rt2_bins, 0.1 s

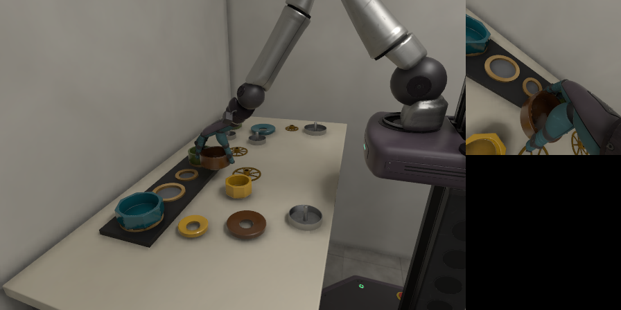R 587 69 82, 5 0 -100, 100 0 5, 96, tips 14 -15 122, 21 102 125, 4 99 126, -13 97 122, -29 106 101. Base. Camera 191 835 490, 36 -83 -42, -93 -38 -5

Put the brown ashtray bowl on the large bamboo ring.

0 137 143 129 128 129 133 30 128 128 128 128 128 128 128 128 128 128 128 128 128 128 128 128 128 128
